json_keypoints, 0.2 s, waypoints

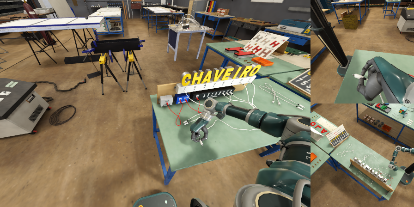R 337 -329 77, -59 -11 -80, 7 98 -18, 1, tips 18 34 107, 20 56 108, 7 45 62, -10 43 56, -22 42 51. Base. Head -11 46. Camera 132 -22 669, 68 -14 -72, -20 -98 0
{"arm": {"points": [407.7, -316.0, 172.8, 335.8, -339.2, 79.0, 337.2, -318.1, 75.1], "thumb": [18.1, 33.7, 106.9], "index": [19.5, 55.6, 108.2], "middle": [6.8, 44.8, 62.2], "ring": [-10.2, 42.9, 55.6], "little": [-21.9, 41.6, 51.2]}, "base": [0.0, 0.0, 0.000], "head": [-0.200, 0.799]}

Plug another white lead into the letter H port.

{"arm": {"points": [430.2, -349.0, 183.8, 354.7, -350.2, 90.0, 362.2, -331.0, 86.0], "thumb": [18.6, 42.7, 101.9], "index": [20.4, 48.0, 103.6], "ring": [-9.6, 41.7, 56.6], "little": [-21.1, 40.6, 52.1]}, "base": [0.1, 0.4, 0.000], "head": [-0.199, 0.799]}
